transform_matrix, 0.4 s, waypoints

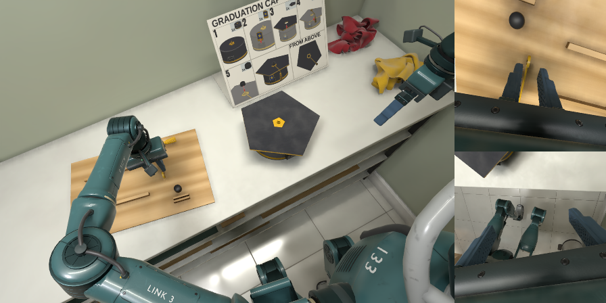R 394 -193 251, 1 25 -97, 39 -89 -23, 110. L 517 411 66, -5 -4 -100, -6 100 -4, 23. Base. Camera 139 246 754, 47 -7 -88, -28 -96 -7
right matrix: 0.922 0.387 0.013 0.394 0.372 -0.893 0.254 -0.193 0.109 -0.229 -0.967 0.251; gripper: 0.110
left matrix: -0.997 -0.061 -0.048 0.517 -0.059 0.997 -0.040 0.411 0.050 -0.037 -0.998 0.066; gripper: 0.023
base: 0.000 0.000 0.000

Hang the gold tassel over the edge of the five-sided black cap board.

right matrix: 0.922 0.387 0.013 0.394 0.372 -0.893 0.254 -0.193 0.110 -0.229 -0.967 0.251
left matrix: -0.997 -0.069 -0.046 0.516 -0.067 0.997 -0.039 0.405 0.048 -0.036 -0.998 0.024
